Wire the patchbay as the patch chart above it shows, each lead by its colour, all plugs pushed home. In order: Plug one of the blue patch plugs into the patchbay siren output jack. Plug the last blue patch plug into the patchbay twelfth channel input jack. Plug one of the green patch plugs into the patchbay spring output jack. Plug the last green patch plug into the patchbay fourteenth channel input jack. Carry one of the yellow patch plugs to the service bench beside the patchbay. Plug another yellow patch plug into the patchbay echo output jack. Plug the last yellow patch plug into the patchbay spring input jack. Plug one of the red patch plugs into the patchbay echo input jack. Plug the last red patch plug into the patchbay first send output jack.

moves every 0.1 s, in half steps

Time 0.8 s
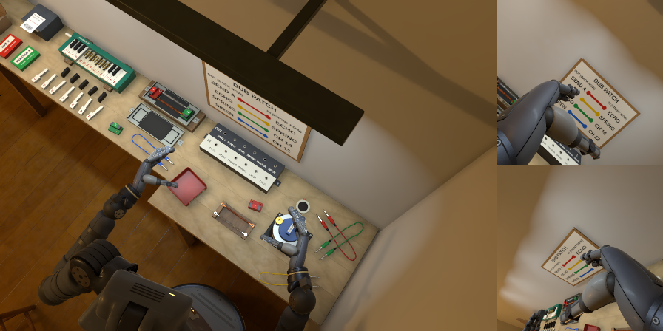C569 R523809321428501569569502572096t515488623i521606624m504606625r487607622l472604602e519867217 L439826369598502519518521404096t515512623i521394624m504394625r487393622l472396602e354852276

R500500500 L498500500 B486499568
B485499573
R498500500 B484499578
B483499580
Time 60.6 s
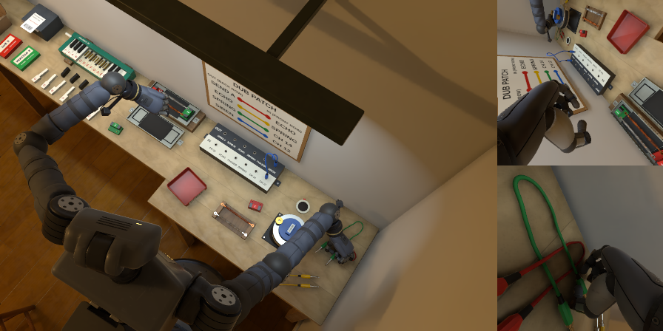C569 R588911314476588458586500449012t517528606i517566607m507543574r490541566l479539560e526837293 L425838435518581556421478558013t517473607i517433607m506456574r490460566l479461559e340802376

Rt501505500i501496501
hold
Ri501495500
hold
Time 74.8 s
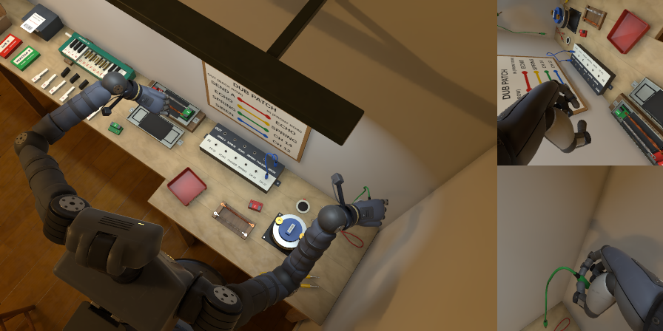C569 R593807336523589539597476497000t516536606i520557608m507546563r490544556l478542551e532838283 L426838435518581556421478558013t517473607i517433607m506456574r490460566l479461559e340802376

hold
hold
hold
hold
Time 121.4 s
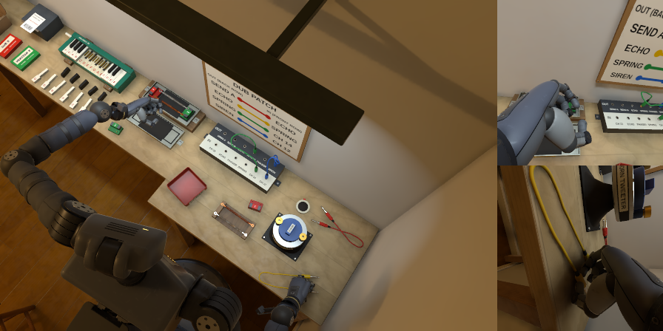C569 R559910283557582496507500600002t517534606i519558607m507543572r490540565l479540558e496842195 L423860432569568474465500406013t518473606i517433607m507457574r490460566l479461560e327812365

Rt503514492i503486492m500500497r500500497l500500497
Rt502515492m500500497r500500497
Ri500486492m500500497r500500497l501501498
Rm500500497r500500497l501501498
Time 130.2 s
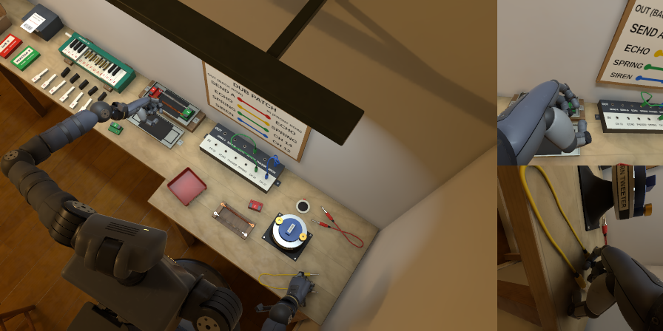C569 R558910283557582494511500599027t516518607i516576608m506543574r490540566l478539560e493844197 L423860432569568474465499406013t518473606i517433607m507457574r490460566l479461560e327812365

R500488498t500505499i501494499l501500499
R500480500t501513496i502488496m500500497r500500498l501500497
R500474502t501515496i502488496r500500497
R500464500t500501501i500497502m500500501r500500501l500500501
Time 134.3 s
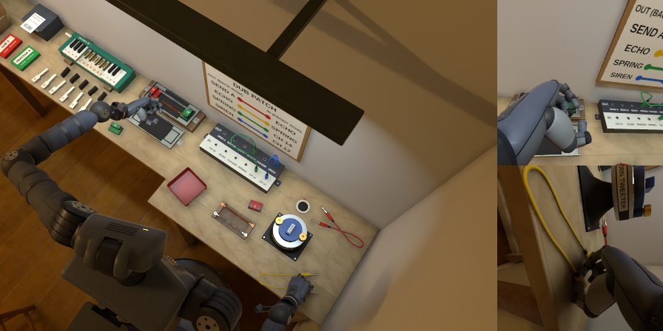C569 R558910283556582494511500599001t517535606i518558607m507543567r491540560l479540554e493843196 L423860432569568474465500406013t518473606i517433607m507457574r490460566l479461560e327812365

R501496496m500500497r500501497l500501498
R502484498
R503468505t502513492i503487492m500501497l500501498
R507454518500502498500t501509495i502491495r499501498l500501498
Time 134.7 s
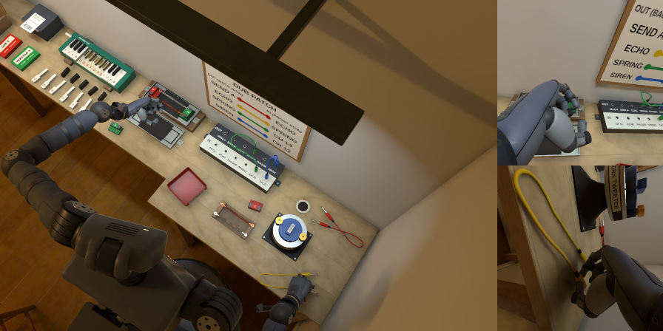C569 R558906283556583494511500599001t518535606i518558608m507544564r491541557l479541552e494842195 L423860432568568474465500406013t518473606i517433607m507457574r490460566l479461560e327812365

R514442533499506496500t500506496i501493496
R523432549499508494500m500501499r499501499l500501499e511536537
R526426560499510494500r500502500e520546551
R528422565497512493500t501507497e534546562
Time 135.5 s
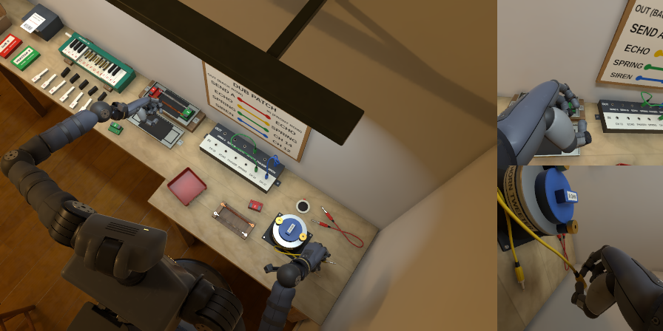C569 R569873306561578484525500597002t517534606i518558608m507545562r490543556l478542551e507856217 L423860432568568474465500406013t518473606i517433607m507457574r490460566l479461560e327812365

R521408545502508498500
R521404539504506499500
R520402533504506501500
R520398524505504503500
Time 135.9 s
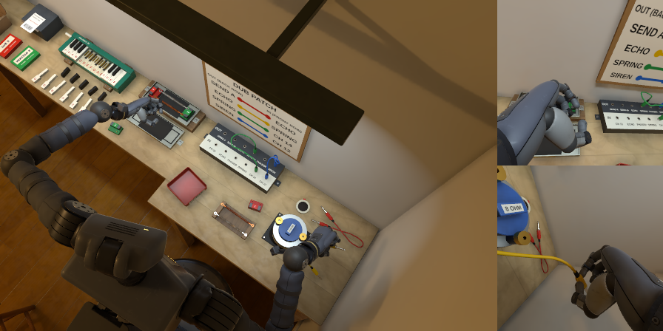C569 R573852314560578483530497595002t517534606i518558608m507545562r490543556l478542551e522857233 L423860432569568474465500406013t518473606i517433607m507457574r490460566l479461560e327812365

R521396518507500504500
R525398515507498504500
R531400517507496504500
R532402521507494504500
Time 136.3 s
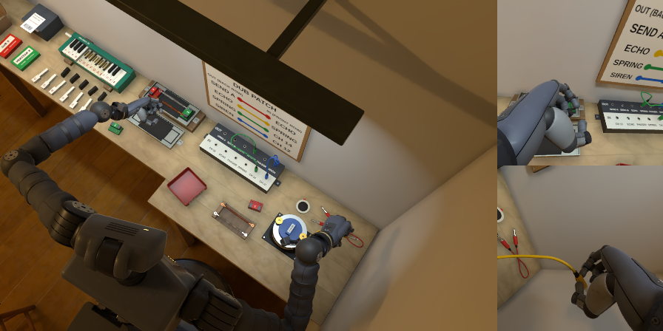C569 R578833318559580488529493595002t517534606i518558608m507545562r490543556l478542551e536851246 L423860432569568474465500406013t518473606i517433607m507457574r490460566l479461560e327812365

R535406530507492504500
R530412541508488502500e552452566
R522420553506486501500t501508496i502492495
R509434567504486499500t501510495i502490494
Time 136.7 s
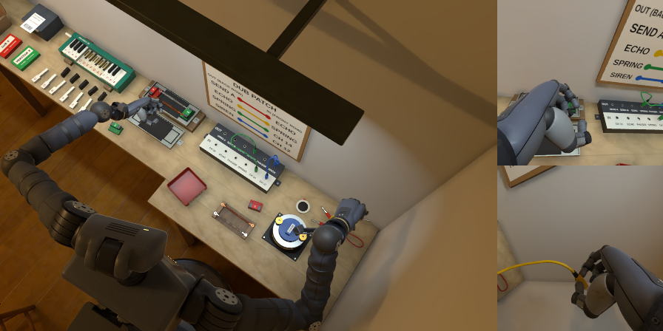C569 R584812328558581497520489597002t517534606i519558608m507545562r490543556l478542551e548840259 L423860432568568474465500406013t518473606i517433607m507457574r490460566l479461560e327812365

R494446578503486496500t501512494i502489493
R476460587501486494500t501513493i502487492
R461472590501486494500t502515492i503486491
R448484587501486494500t502513493i502487492
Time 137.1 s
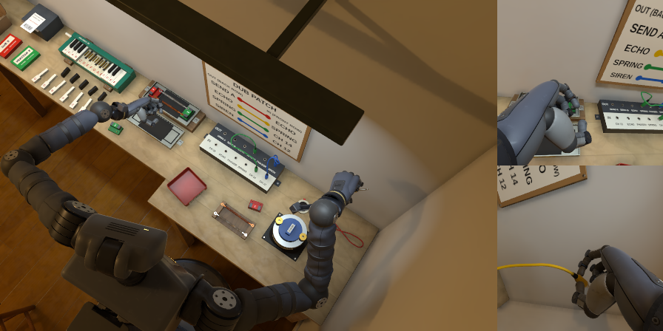C569 R579805347561579503510488599001t517535606i521558608m507545562r490543556l478542551e551832274 L423860432568568474465500406013t518473606i517433607m507457574r490460566l479461560e327812365

R438490583499484494500t502511495i499489493r500500499
R430494575499484494500t502513494i501487492e479496563
R423496568499484496500t503514493i502486491e474500560
R415498558499484496500t503514492i499486490
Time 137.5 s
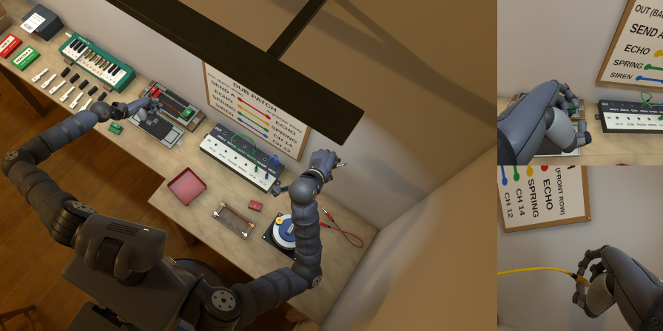C569 R566804362563577509499489599001t516536606i522557608m507545562r490543556l478542550e547831288 L423860432568568474465500406013t518473606i517433607m507457574r490460566l479461560e327812365

R410500551500484498500
R406502542500482500500t502510495i502489493
R405504536500482500500t501506497i502494496
R415504528500484500500i501494496
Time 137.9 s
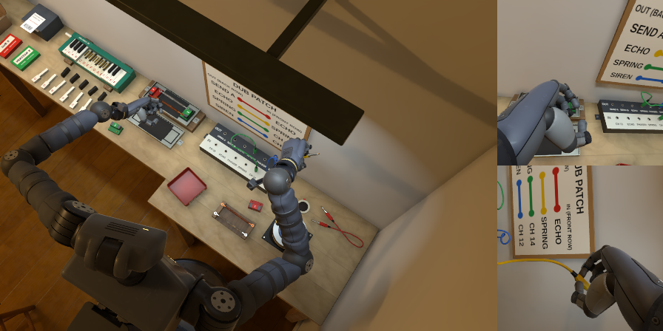C569 R543804372563576517485490598001t518535606i519558608m507545562r490543556l478542550e541831298 L423860432568568474465500406013t518473606i517433607m507457574r490460566l479461560e327812365

R431504521500488500500
R455502511500492500500
R479502504500496502500
hold
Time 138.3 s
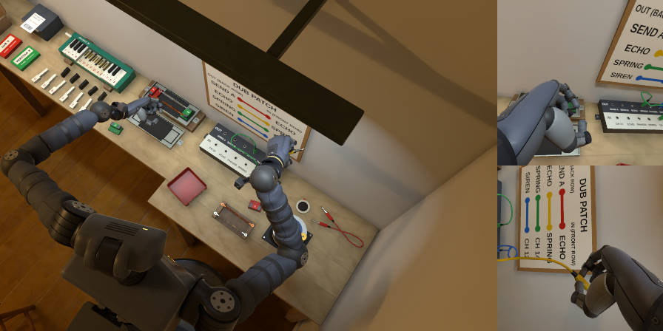C569 R535805375561576520481490598002t518535606i518558608m507545562r490543556l478542550e538831302 L423860432569568474465500406013t518473606i517433607m507457574r490460566l479461560e327812365

hold
hold
hold
R476502505500496500500
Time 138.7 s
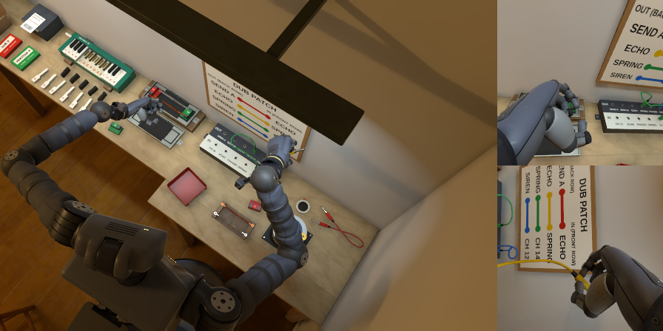C569 R535805375561577520481490598002t518535606i518558608m507545562r490543556l478542550e538831302 L423860432569568474465500406013t518473606i517433607m507457574r490460566l479461560e327812365

R451506512500492500500
R427510520500488502500
R413514525500486502500
R404518531498486502500e482490529
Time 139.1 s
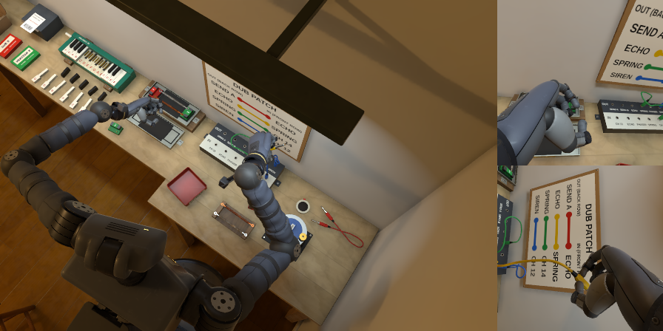C569 R518808380558577525472490595002t518535606i518558608m507545562r490543556l478542550e532832307 L423860432568568474465499406013t518473606i517433607m507457574r490460566l479461560e327812365

R405522536498486502500t500505498e501470525
R410524541497488504500t500506497i502492495e507458526
R413528548497490505500t500508496i502491494e504452531
R417532555495494505500t500510495i502490493e496444538
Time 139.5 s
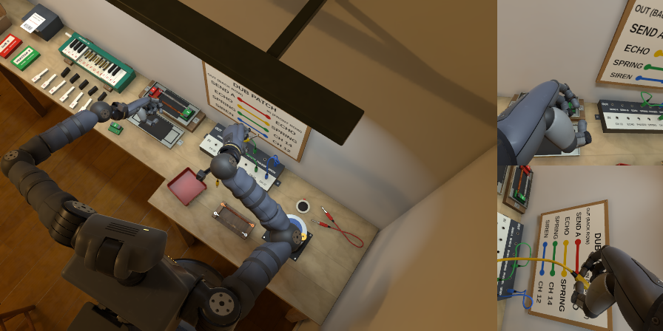C569 R499813389555579528465492593002t518535606i519558607m507545562r490543556l478542550e532824313 L423860432568568474465500406013t518473606i517433607m507457574r490460566l479461560e327812365

R422536562495496505500t501511495i502488493e485444542
R425536566493500505500t501513494i503487492e460462547
R432538566491504502500t501515492i503486490
R445546552491506502500
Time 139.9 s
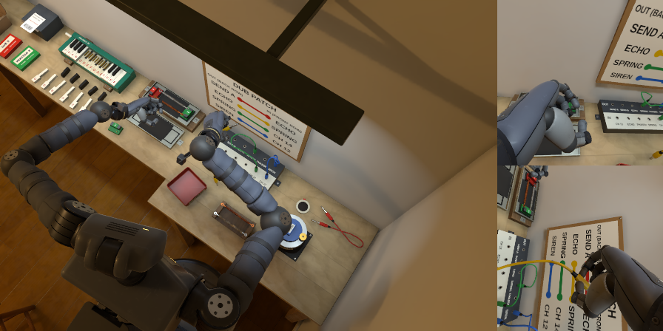C569 R483821403554581522466497594001t518535606i519558607m507545562r490543556l478542550e524816323 L423860432568568474465500406013t518473606i517433607m507457574r490460566l479461560e327812365

R460556535493504503500i503484490
R484566509496502501500
R503574486498502502500
R514582472t502513494i502486491
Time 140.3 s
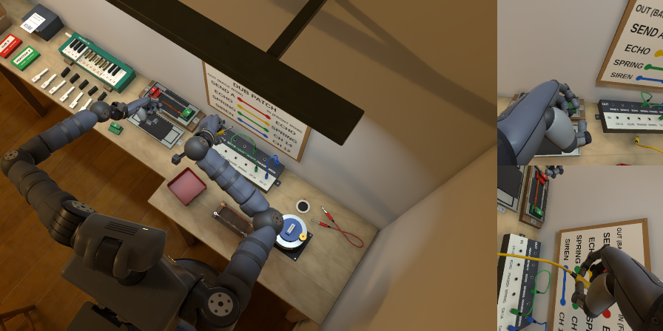C569 R480836403554582518468500595001t517535606i520557608m507545562r490543556l478542550e519821324 L423860432569568474465500406013t518473606i517433607m507457574r490460566l479461560e327812365

R517584467t501509497i501490494
R514588462t501506498i501492495
R513590458e526546450
R513592456e525544448
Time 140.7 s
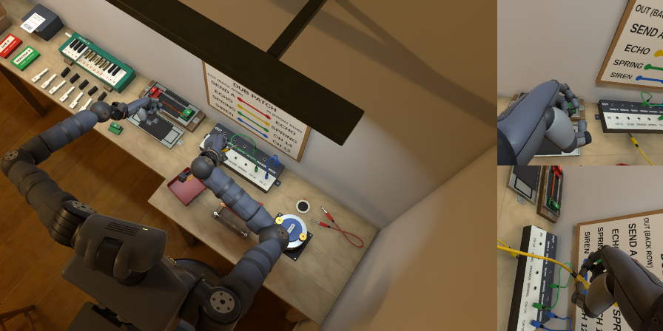C569 R484855395554582518468500595002t518535606i519557608m507545562r490543556l478542550e524832314 L423860432569568474465499406013t518473606i517433607m507457574r490460566l479461560e327812365

R513594454e521544445
R512594453e510552439
R512594453e506552438
R511592457
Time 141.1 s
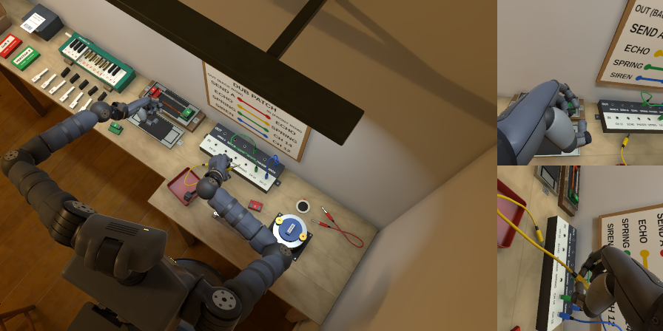C569 R486876385554582518468500595002t518535607i519557608m507545562r490543556l478542550e527843301 L423860432569568474465500406013t518473606i517433607m507457574r490460566l479461560e327812365

R514590462
R516584473
R518580483
R519572496
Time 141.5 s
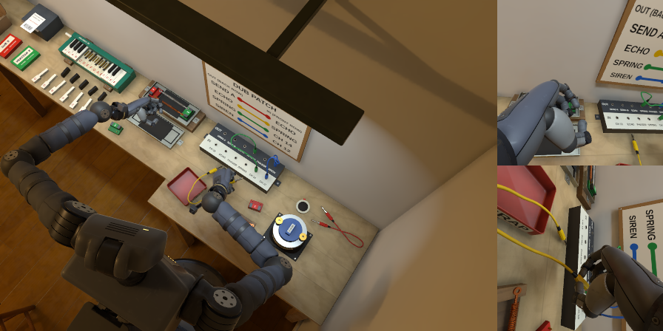C569 R490893380554582518468500595002t518535607i519557608m507545562r490543556l478542550e528849292 L423860432568568474465500406013t518473606i517433607m507457574r490460566l479461560e327812365

R518566502e497508487
R513556505e495506493
R509548504e493508494
R504538501e493508496
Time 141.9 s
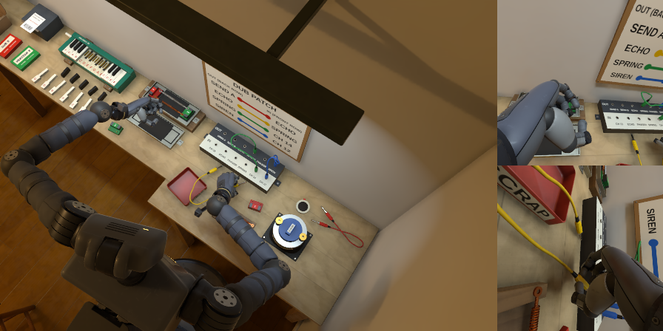C569 R492905381554582518468500595002t518535607i519557608m507545562r490543556l478542550e526851289 L423860432569568474465499406013t518473606i517433607m507457574r490460566l479461560e327812365

R502528500
R500520500
R500516500
hold
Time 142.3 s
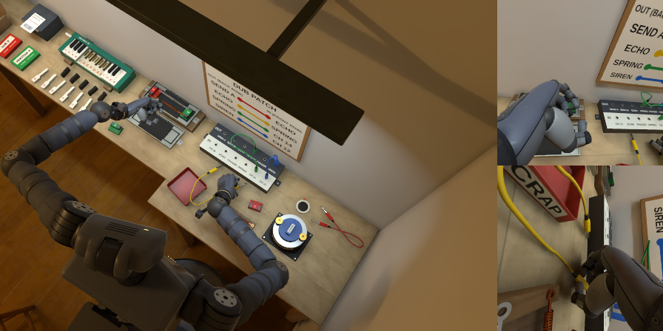C569 R492909381554582518468500595002t518534607i519557608m507545562r490543556l478542550e525852289 L423860432569568474465500406013t518473606i517433607m507457574r490460566l479461560e327812365

R500502498
hold
hold
R500500500t500505498i501494497
Rt500502499i500498499
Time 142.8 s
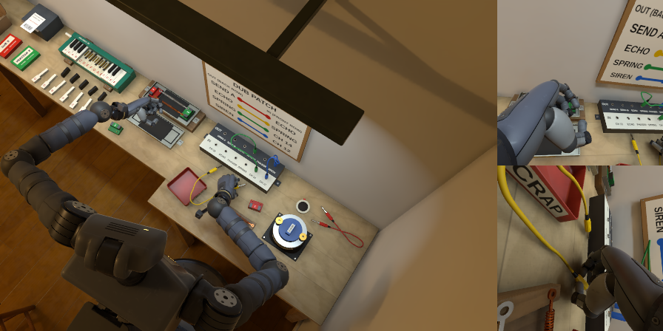C569 R492909381554582518468500595002t518534607i519557608m507545562r490543556l478542550e525852289 L423860432569568474465500406013t518473606i517433607m507457574r490460566l479461560e327812365

Rt500499500i500501500
Rt500498500i500502500
Rt500496501i500503499
Rt500495501i499504500
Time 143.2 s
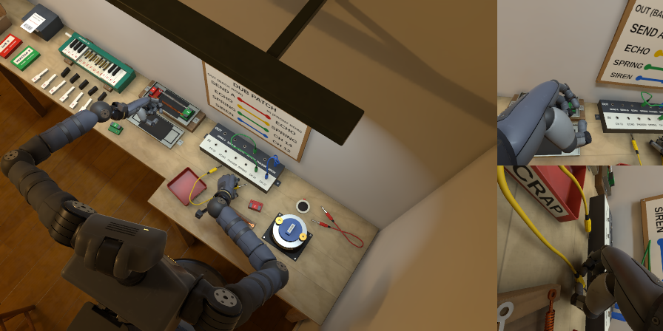C569 R492909381554582518468500595005t518532607i519559608m507545562r490543556l478542550e525852289 L423860432569568474465500406013t518473606i517433607m507457574r490460566l479461560e327812365

Rt500494501i499507500m500499505r500498504l500498504
Rt500497499m500498507r500499503l500499503
Rm500499508r500498506l501498505
Rm500500506l500499502
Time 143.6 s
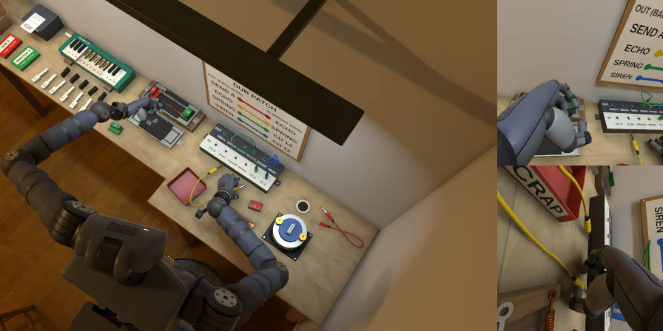C569 R492909381554582518468500595013t518527607i518566608m507543569r490541560l478540554e525852289 L423860432569568474465500406013t518473606i517433607m507457574r490460566l479461560e327812365

R500498500m500500504l500500502
R500486500m500500503r500500502l500500502
R500470500r500500502
R502452498r500500502
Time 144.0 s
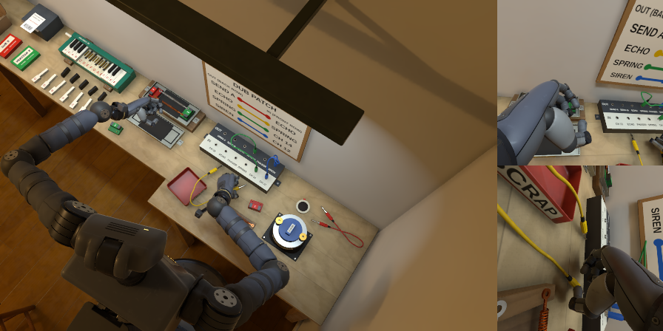C569 R492906381554582518468500595013t518527607i518566608m507543574r490540563l478540557e526851289 L423860432569568474465500406013t518473606i517433607m507457574r490460566l479461560e327812365

R500438500r500500502l500500502
R500434500r500500502
R500442500e516482511
R502466500l501499501
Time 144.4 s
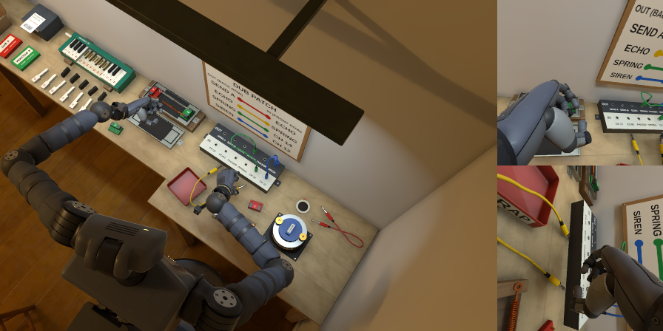C569 R492895381554582518468500595013t518527607i518566608m507543574r490540566l478540559e529848290 L423860432569568474465500406013t518473606i517433607m507457574r490460566l479461560e327812365

R502488500
hold
hold
R507496495499508504500 L507502495506506501500
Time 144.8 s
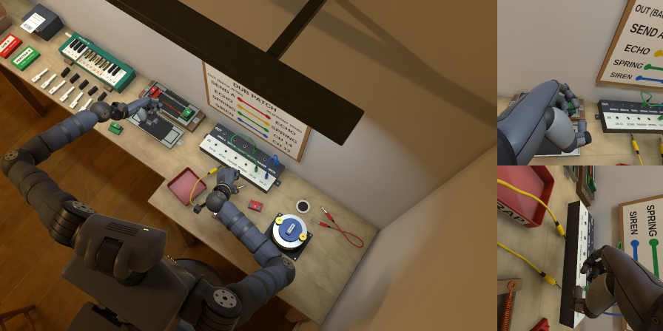C569 R493892381554583518469500595013t518527607i518566608m507543574r490540566l479539560e530848291 L423860432568568474465500406013t518473606i517433607m507457574r490460566l479461560e327812365

R514490493496514509500 L514506491511514504500
R521486488493522515500 L523510486515520507500
R527484487490528518500 L528512483518524510500e516514511
R532482484490530520500 L533514480520528510500e520516512
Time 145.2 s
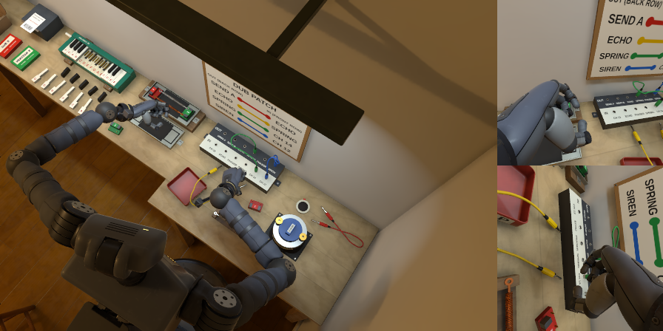C569 R497889378545589504486503599013t518527607i518566608m507543574r490540566l479539560e530848290 L427863429560575472450508414013t518473606i517433607m507457574r490460566l479461560e329815366

R534482484492530521500 L531514480520530510500
R534484482492530521500 L531514480520530510500
R537484481492530521500 L531514480523530509500
R540484482494528521500 L533514480523530509500
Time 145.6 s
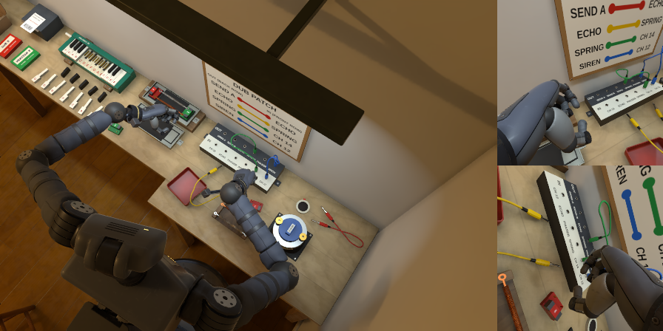C569 R504886373530595490507508599013t518527607i518566608m507543574r490540566l479539560e532847288 L434866424548583473431517429013t518473606i517433607m507457574r490460566l479461560e334820368

R540484482493528523500 L531516480521530508500
R542486482493528523500 L531514480521530506500
R542486482495528524500 L531516480521530506500
R542486482497528524500e520494480 L531514478521530506500
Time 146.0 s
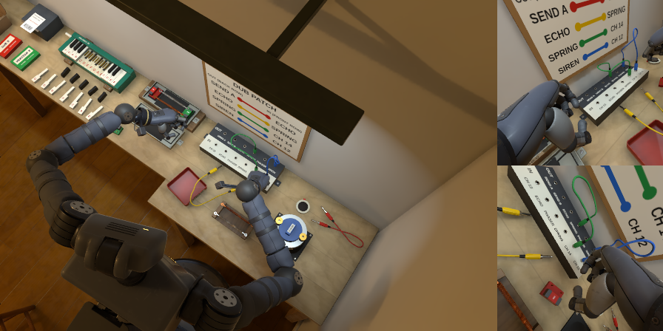C569 R512883369510598482525515596013t518527607i518566608m507543574r490540566l479539560e535847283 L440870420538590477417522449013t518473606i517433607m507457574r490460566l479461560e339824370

R544484484497528524500 L531514480521530506500
R544484486497528524500 L529514479521530506500
R542484486497530524500 L529514479521532506500
R544484486497530524500 L529514479522532504500
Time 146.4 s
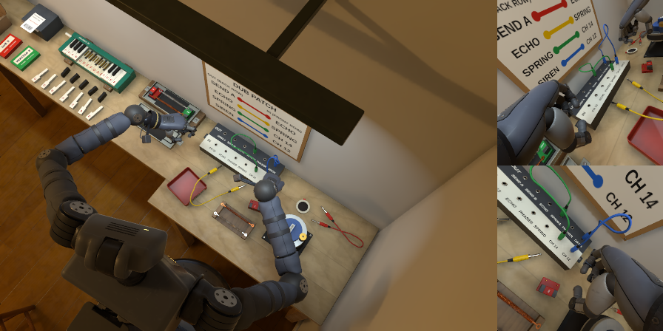C569 R521879366488597481542522588013t518527607i518566608m507543574r490540566l479539560e539846279 L446873416529594484407524474013t518473606i517433607m507457574r490460566l479461560e345828372

R543482488499528524500 L529514479520530504500
R541480488499528524500 L529514479520530504500
R543480488499530524500 L526514481522530504500
R543480488499530524500 L527514479520530504500
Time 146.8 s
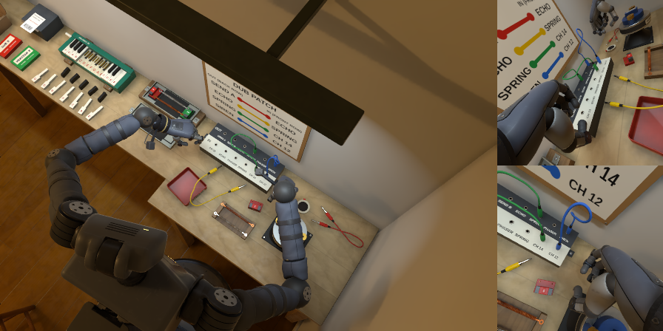C569 R529875364467593485555532577013t518527607i518566608m507543574r490540566l479539560e541845275 L452876412523597493403523499013t518473606i517433607m507457574r490460566l479461560e351831374

R543478488501528525500 L529514479520532504500e528504512
R546478487501528525500 L529516479520532502500
R546478487502526523500 L527516479520532502500
R543478488503526523500 L527514479520532502500
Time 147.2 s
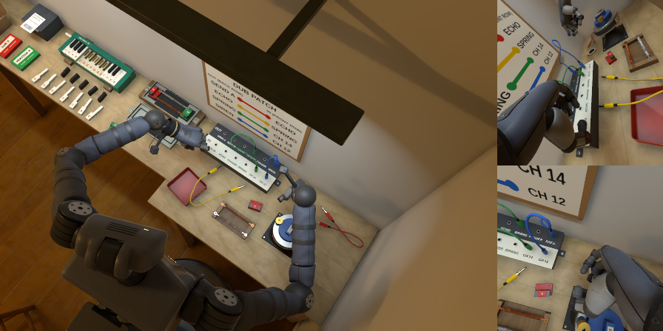C569 R537871362451587493562541567013t518527607i518566608m507543574r490540566l479539560e543844271 L457879409521598501405520523013t518473606i517433607m507457574r490460566l479461560e357833376

R543480490503526523500 L527514479520532502500
R539482490503524523500 L526514481520532502500
R537484489504522521500 L526516481518534502500
R535484491504520521500 L527516479518534502500
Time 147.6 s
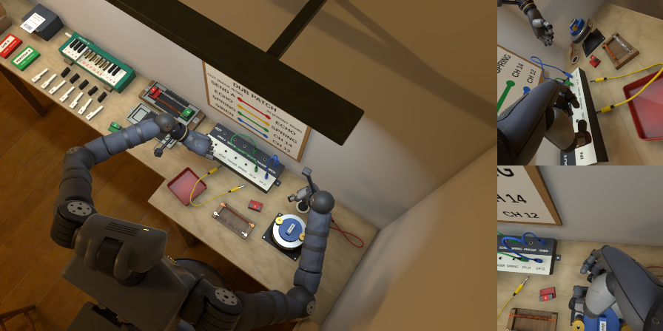C569 R546866360435576508566551556013t518527607i518566608m507543574r490540566l479539560e544844268 L463883404521597511415513551013t518473606i517433607m507457574r490460566l479461560e364834378

R534486493504520521500 L524514480518532502500
R530488492504520521500 L524514480518534502500
R528492491502518519500 L526516481516534499500
R524494495503516517500 L522522482514528501500
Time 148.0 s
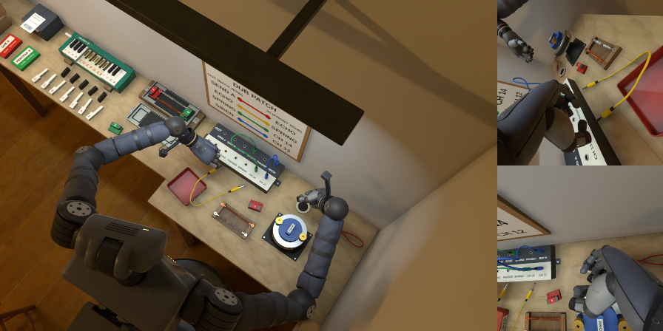C569 R552863359426565519565559548013t518527607i518566608m507543574r490540566l479539560e544844266 L469886400525595518430505571013t518473606i517433607m507457574r490460566l479461560e371836379

R519494496503512515500 L517526485512522500500
R511496498502508511500 L510528490508516500500
R504496499 L505528495504510499500
R502498500500502502500 L502518498502504500500
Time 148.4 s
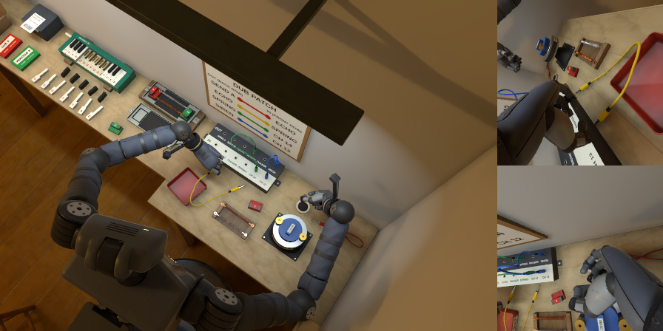C569 R554862359423560524563563545013t518527607i518566608m507543574r490540566l479539560e544844266 L471892399526594520438501578013t518473606i517433607m507457574r490460566l479461560e375838378

hold
hold
hold
L498518500500498500500
L496536499
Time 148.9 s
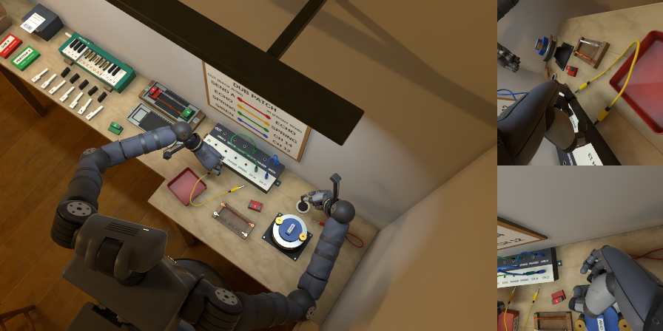C569 R554862359423559524563563545013t518527607i518566608m507543574r490540566l479539560e544844266 L471893399526594521438500578013t518473606i517433607m507457574r490460566l479461560e375838378

L495548497500496500500
L496548497
L496542497
L498532498
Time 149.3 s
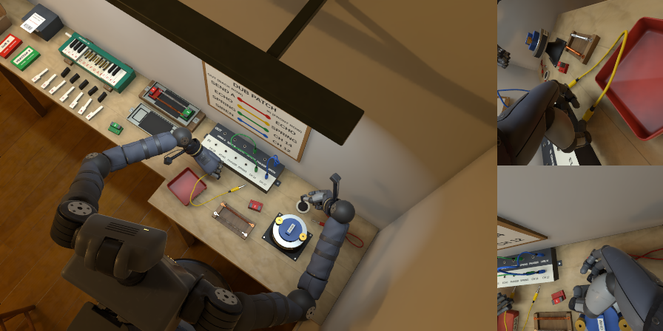C569 R554862359423560524563563545013t518527607i518566608m507543574r490540566l479539560e544844266 L470903398526594521436500577013t518473606i517433607m507457574r490460566l479461560e376842375

L498524498
L498518498
L498514500
L498510500e502498502
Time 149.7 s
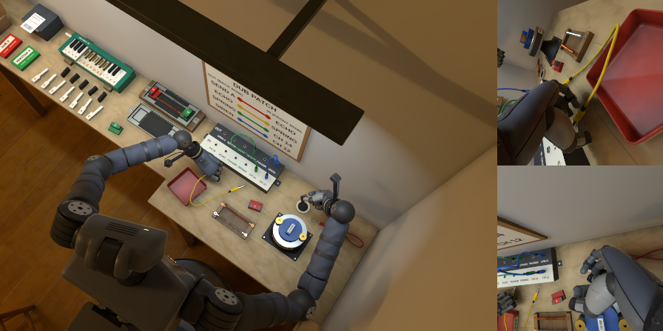C569 R554862359423560524563563545013t518527607i518566608m507543574r490540566l479539560e544844266 L470908398525594521436500577013t518473606i517433607m507457574r490460566l479461560e377843374

L500504500
hold
L500500500
hold
Lt500496500i500504500
Lt500495500
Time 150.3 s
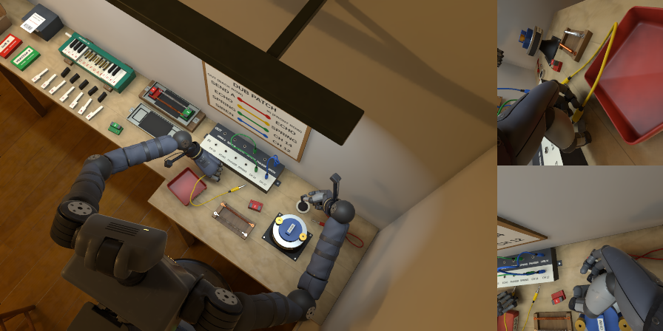C569 R554862359423560524563563545013t518527607i518566608m507543574r490540566l479539560e544844266 L470909398526594521436500577011t518472606i517434607m507457574r490460566l479461560e377843374

Li501504500
Li501504500
Lt500499500i501504500
Lt500498500i500504500
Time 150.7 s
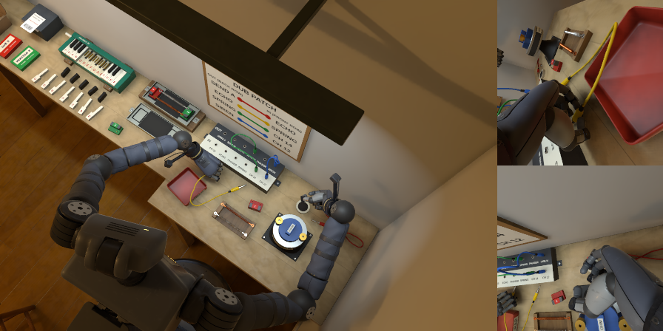C569 R554862359423560524563563545013t518527607i518566608m507543574r490540566l479539560e544844266 L470909398526594521436500577004t518467606i519440607m507457574r490460566l479461560e377843374

Lt500497500i500504500
Lt500499500i499500500
Lt500496497i501505497m500500499r500500499l500500499
Lt501490494i502511494m500500497r500500497l500500497
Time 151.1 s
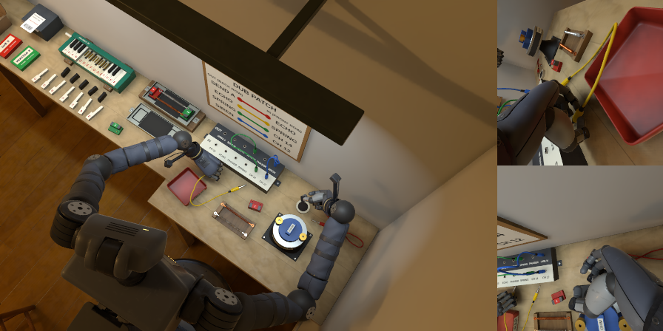C569 R554862359423560524563563545013t518527607i518566608m507543574r490540566l479539560e544844266 L470909398526594521436500577002t518466606i518441608m507457574r490460566l479461559e377843374

Lt502486491i503514491
Lt502487493i503513492m500500497r500500497l501500497
Lt502486494i503514493m500500497r500500497l501499498
Li503514493m500500497r500500497l501499498
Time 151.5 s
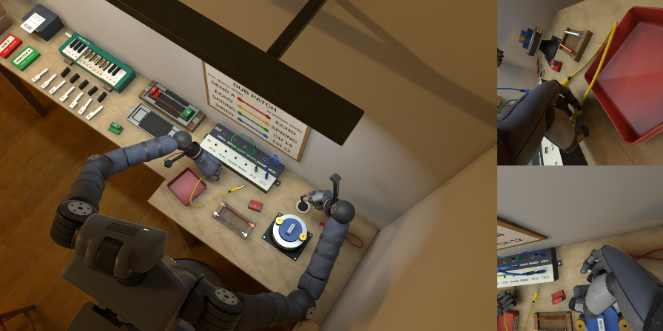C569 R554862359423560524563563545013t518527607i518566608m507543574r490540566l479539560e544844266 L470909398526594521436500577000t518464604i519443607m507457570r490460562l479460556e377843374

Lm500500497r500500497l500500498
L500498500m500500497r500500497l500500498
L500494500
L500486500t501489494i503512492m500500497r500499498l500499498
